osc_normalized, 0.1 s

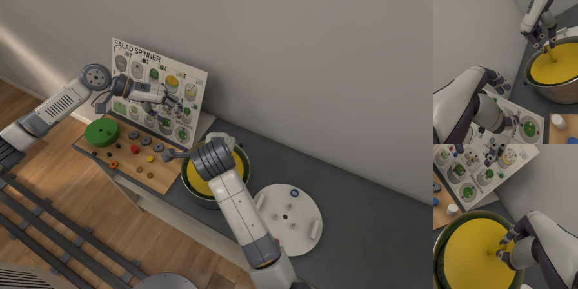R 531 -10 162, 4 -1 -100, 90 42 3, 1, tips 16 34 124, 17 55 126, 6 45 63, -10 43 56, -22 42 51. L 582 186 197, 17 -30 -94, -47 81 -34, 50, tips 15 -14 125, 24 -80 125, 6 -79 125, -10 -40 66, -21 -39 59. Base. Camera 241 -194 753, 47 29 -83, 49 -87 -2

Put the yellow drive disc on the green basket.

[0.002, -0.001, -0.006, 0.000, 0.000, 0.000, 1.00, 0.000, 0.000, 0.000, 0.000, 0.000, 0.000, 0.000, 0.000, 0.000, 0.000, 0.000, 0.000, 0.000, 0.000, 0.000, 0.000, 0.000, 0.000, 0.000, 0.000, 0.000, -0.04, 0.000, 0.000, 0.000, 0.000, 0.000, 0.000, 0.000, 0.000, 0.000, 0.000, 0.000, 0.000, 0.000, 0.000, 0.000, 0.000, 0.000, 0.000]
